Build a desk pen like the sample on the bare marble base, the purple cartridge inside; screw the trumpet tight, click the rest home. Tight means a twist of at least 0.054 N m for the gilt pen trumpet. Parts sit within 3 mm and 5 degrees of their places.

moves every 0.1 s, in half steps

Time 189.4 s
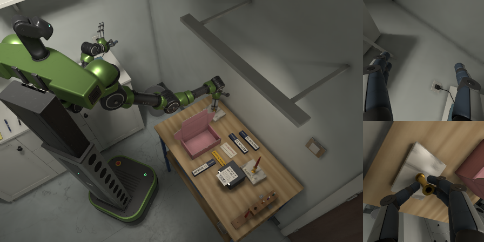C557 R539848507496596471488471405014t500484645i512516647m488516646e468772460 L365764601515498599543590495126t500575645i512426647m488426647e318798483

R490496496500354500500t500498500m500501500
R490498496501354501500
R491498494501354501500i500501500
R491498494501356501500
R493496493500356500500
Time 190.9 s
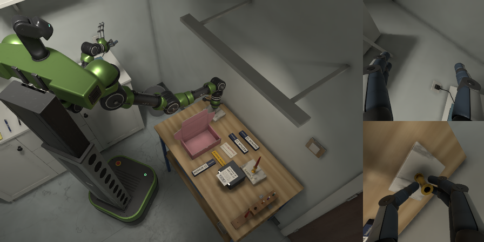C557 R539848505502595530507470595017t500483645i512517646m488517646e468772459 L365764601515498599543590495126t500575645i512426647m488426647e318798483

R504498499500354497500
R503498503500354497500
R503498503500358497500
R503496503500376497500
R501496501499402499500t500503500i500497500m500497500
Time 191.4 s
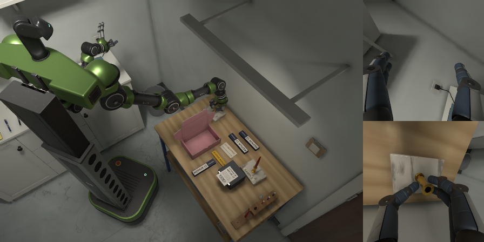C557 R540848506475595517421470554017t500483645i512517646m488517646e468771460 L365764601515498599543590495126t500575645i512426647m488426647e318798483

R499496501499438499500t500504500i500496500m500496500
Ri500496500m500496500
Rt500504500i500496500m500496500
R497498497t500504500i500496500m500496500
Rt500499500i500498500m500496500
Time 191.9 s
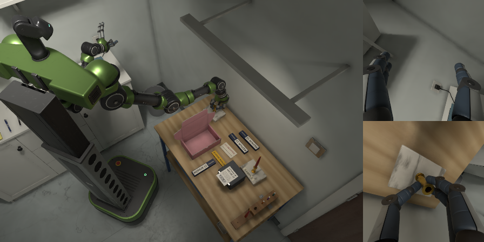C557 R540848506472596509410471531008t500487645i512513647m488511647e468771460 L365764601515498599543590495126t500575645i512426647m488426647e318798483

Ri500501500m500495500
Rt500502499i500497499m500499499
Rt500507498i500494498m500496498
hold
R499498499500504500500t500507498m500495498
R497496497500526500500i500494498
R494496494500554500500
R491496494500592500500
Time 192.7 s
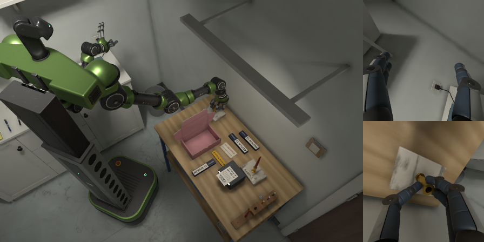C557 R540848506474596513414471542006t500488645i512512647m488510646e468771460 L365764601515498599543590495126t500575645i512426647m488426647e318798483

R490498493500620500500
R490498493500636500500
R489498495500642500500
R487498496500644500500t500508497i500494498m500494498
R487498499499646501500t500509496i500493497m500494497
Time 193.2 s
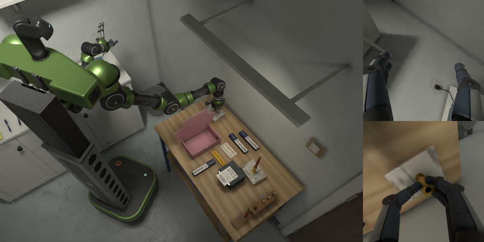C557 R539848505492595529475470592006t500488645i512512647m488510646e467773459 L366763601515498599543590495126t500575645i512426647m488426647e318798483

R487498502499646501500t500510496
R489496503500646503500m500494497
R490496504501644501500i500493497
R492496506501644501500m500494498
R494496509500644500500
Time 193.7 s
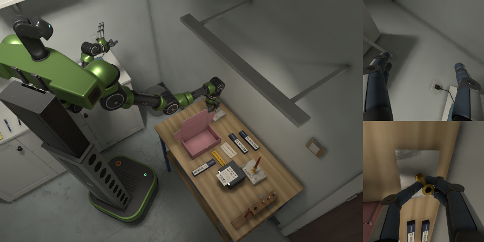C557 R538849505523595518575470559005t500488645i512511646m488509646e467773459 L365764601515498599543590495126t500575645i512426647m488426647e318798483

R496496510500646500500
R496496510501646501500
R499496510501646501500
R502496510501646501500
R503496508500646500500
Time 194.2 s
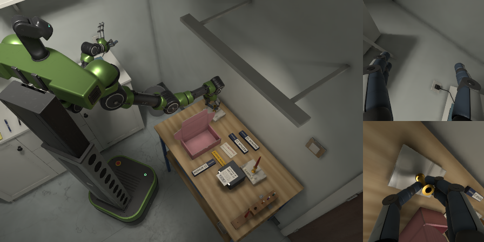C557 R538849506528596491592471472005t500489645i512511646m488510646e467772460 L365764601515498599543590495126t500575645i512426647m488426647e318798483

R504496507501646499500
R506496506501646499500
R506498503501646499500
R507498501501646499500
R507498498501646499500
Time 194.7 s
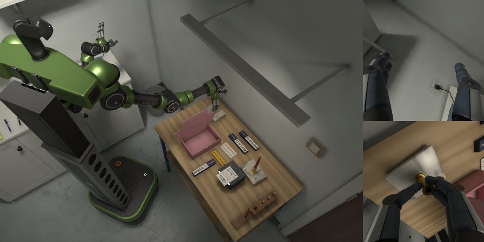C557 R539849507505596471519471406005t500489645i512511646m488510646e468771461 L365764601515498599543590495126t500575645i512426647m488426647e318798483

R507496496501642499500
R506496497501624499500
R504498496500598500500
R500498497500560500500t500507497i500494498m500495498
R499496499500530500500
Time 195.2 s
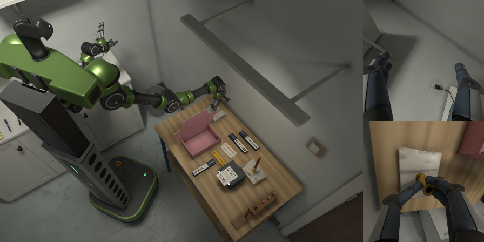C557 R540849507480596479436471429005t500489645i512512646m488510646e469771460 L365764601515498599543590495126t500575645i512426647m488426647e318798483

Rt500508496i500492497m500494497
Rt500507497i500493497m500494498
hold
hold
R497496497500498500500t500503499i500496499m500497499
R497496497500492500500t500501500i500500501m500500499
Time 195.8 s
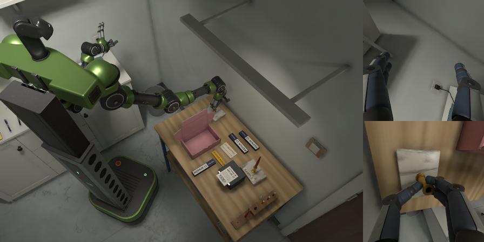C557 R540849507479596480433471432005t500489645i512512647m488510647e468771460 L365764601515498599543590495126t500575645i512426647m488426647e318798483

R496496499499470499500t500499500i500502500m500502500
R494498500499444499500t500498500i500503500m500503500
R492498500499408499500t500496499i500504499m500504500
R490498499500382500500
R490498499500364500500m500503500
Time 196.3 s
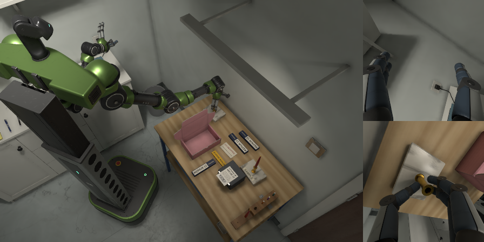C557 R539848507494595471479470407014t500485644i512516646m488514646e468771460 L365764601515498599543590495126t500575645i512426647m488426647e318798483

R490498499500356500500t500499500m500501500
R490498499501354501500m500501500
R489498497501354501500
R490498496501356501500
R493498493500356500500t500500501m500501500
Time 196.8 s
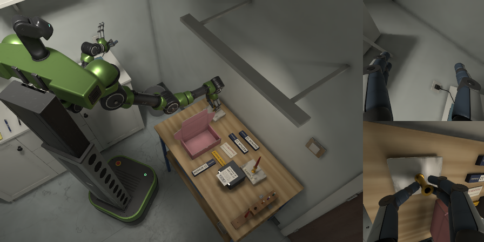C557 R538849506523595480571470436015t500484644i512517646m488516646e467772460 L365764601515498599543590495126t500575645i512426647m488426647e318798483

R494496492500356500500t500499501
R494496492499356501500m500501500
R496496490499356501500
R497496492499354501500t500499500
R500498492499354501500
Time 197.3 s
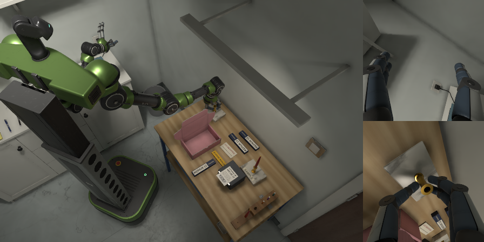C557 R538849505529595510590470531017t500483645i512517646m488517646e467773459 L365764601515498599543590495126t500575645i512426647m488426647e318798483

R501498493499354501500
R501498493499356501500
R503496494499356501500
R501496496500356500500
R503496497499354499500
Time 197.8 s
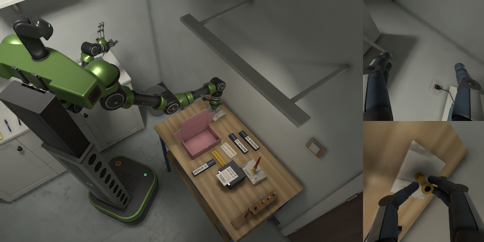C557 R539849505508595529527470592018t500482645i512517646m488517646e468772459 L365764601515498599543590495126t500575645i512426647m488426647e318798483

R504498499499354499500
R504498501499354499500
R504498501499356499500
R503498503499358499500
R501498501499376499500
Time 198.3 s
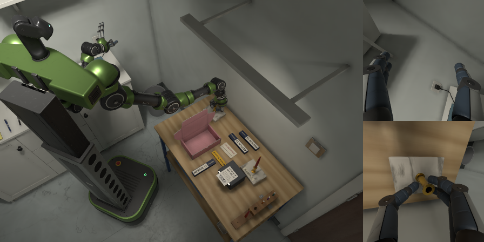C557 R540849505477596519426470561018t500482645i512517646m488517646e468772460 L365764601515498599543590495126t500575645i512426647m488426647e318798483

R500496503499402499500t500503500i500496500m500496500
R499496501499438499500t500504500m500495500
Rt500504500i500495500
Rt500504500i500495500m500495500
Rt500504500i500495500m500500499
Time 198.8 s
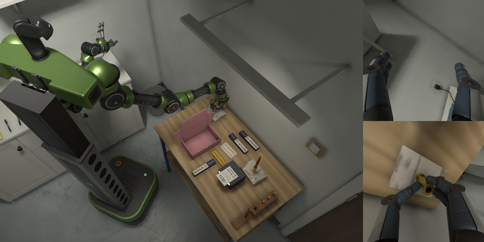C557 R540848506473596509409471531008t500487645i512512647m488512647e468771460 L365764601515498599543590495126t500575645i512426647m488426647e318798483

Rt500504500i500501500m500501500
Rt500501499i500498499m500497499
Rt500505497i500495497m500493498
Rt500508496i500490496m500490497
Rt500509496m500490496
R497496497501504499500m500491497
R497496497501526499500
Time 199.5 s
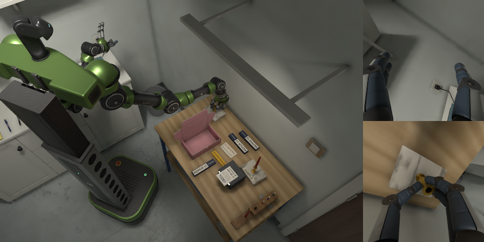C557 R540849506473596509410471532005t500489644i512511646m488511646e468772460 L365764601515498599543590495126t500575645i512426647m488426647e318798483

R497496494500554500500
R494496494501592501500
R493498493501620501500
R490498493500638500500
R490496493500644500500
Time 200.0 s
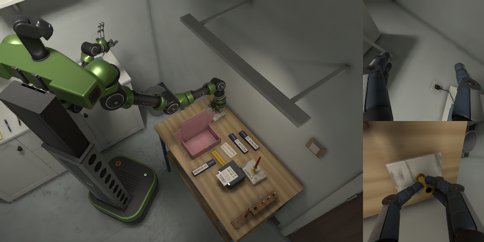C557 R539849505487595527456470585005t500489644i512511646m488510646e468772459 L366763601515498599543590495126t500575645i512426647m488426647e318798483

R490496496500644500500
R490498499500644500500
R490496502499646501500
R490496502499646501500
R490496504501646501500
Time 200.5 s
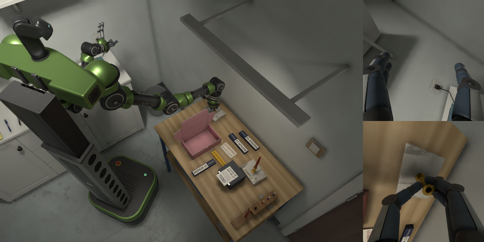C557 R538849505517596524553471579004t500489644i512511646m488509646e467773459 L365764601515498599543590495126t500575645i512426647m488426647e318798483

R492498506501644501500
R496498507501646501500
R496496507501646501500
R499496507503646500500
R500498508503646500500
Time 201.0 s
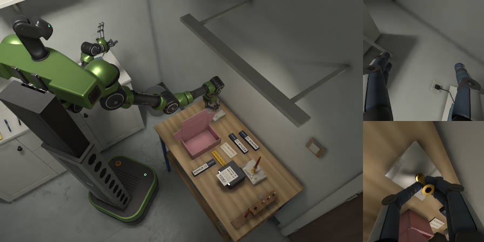C557 R538849506530595497595470493004t500488644i512510646m488509646e467773460 L365764601515498599543590495126t500575645i512426647m488426647e318798483

R503498508503646500500
R504496507503646500500
R506496506501646499500
R507498504501646499500i500495498m500494497
R509498503503648497500
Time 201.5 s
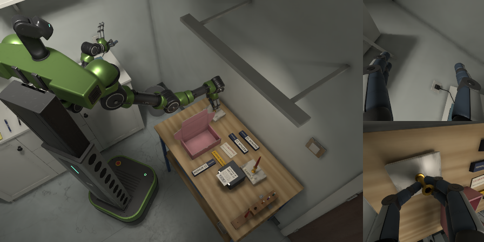C557 R538849507514595473549470418004t500488644i512510646m488509646e468771461 L365764601515498599543590495126t500575645i512426647m488426647e318798483

R508498500503648497500
R508498497503646497500
R508498497503642497500
R507498496501624496500
R506498494500600497500
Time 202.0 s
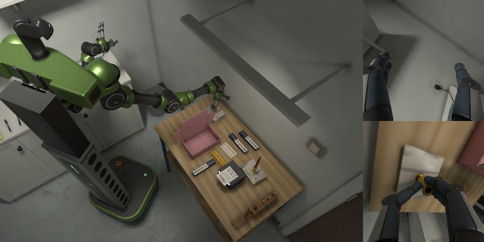C557 R539849507483595475447470420004t500488644i512510646m488509646e468771460 L366764601515498599543590495126t500575645i512426647m488426647e318798483

R504496496500562497500
hold
R500496497500510497500
hold
hold
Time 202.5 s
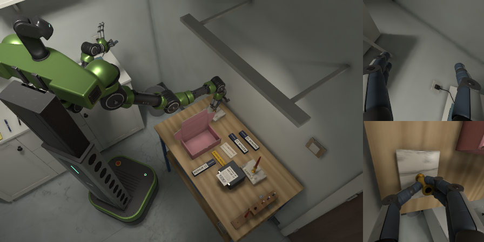C557 R540849507479596479432471433004t500488644i512510646m488510646e468771460 L365764601515498599543590495126t500575645i512426647m488426647e318798483

hold
R500496497500498500500t500504498i500497499m500497498
R499496499500492500500t500501500i500499500m500499500
R499496499500470500500t500498500i500502500m500501500
R497496500500442500500t500497500i500503500m500503500
R494498500500408500500t500497500i500504500m500504500
